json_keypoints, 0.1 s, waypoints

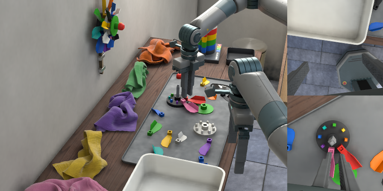R 590 -385 62, 0 0 -100, -79 -62 0, 18. L 492 232 227, 0 0 -100, 0 -100 0, 128. Camera 720 1313 1048, 2 -86 -51, -100 -3 0
{"right": {"points": [589.8, -385.0, 182.4, 605.2, -373.2, 62.4, 575.3, -396.7, 62.3]}, "left": {"points": [492.6, 231.8, 346.9, 492.4, 158.0, 226.8, 492.3, 306.0, 227.0]}}

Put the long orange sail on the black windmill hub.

{"right": {"points": [552.1, -436.0, 192.4, 571.4, -423.0, 72.3, 532.1, -449.0, 72.4]}, "left": {"points": [491.9, 231.6, 347.3, 491.8, 157.8, 227.2, 491.8, 305.8, 227.5]}}
